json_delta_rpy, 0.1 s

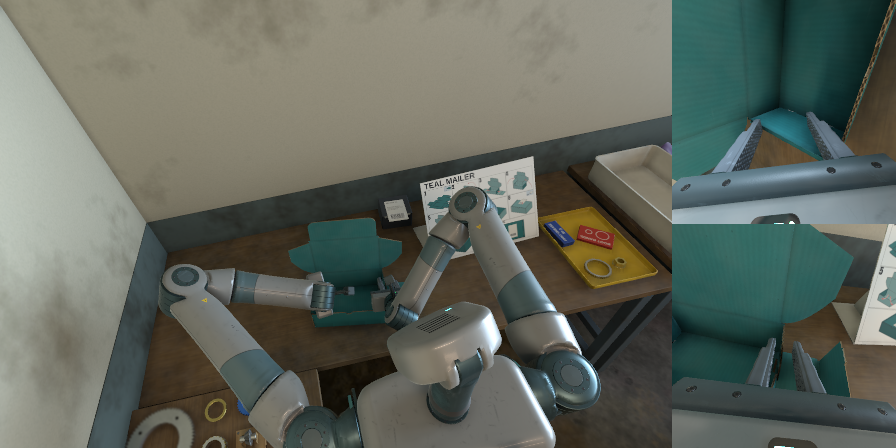R 562 -27 78, 84 -6 -53, -8 -100 -1, 29. L 577 202 72, 61 6 -79, -79 -8 -61, 77. Base. Camera -151 153 1101, 71 -5 -71, -17 -98 -11

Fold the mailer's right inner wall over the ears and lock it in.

{"right": {"position": {"x": -5.4, "y": -0.5, "z": 7.2}, "rotation": {"roll": 1.0, "pitch": 3.7, "yaw": -0.2}, "grip": 0.34}, "left": {"grip": 0.59}}
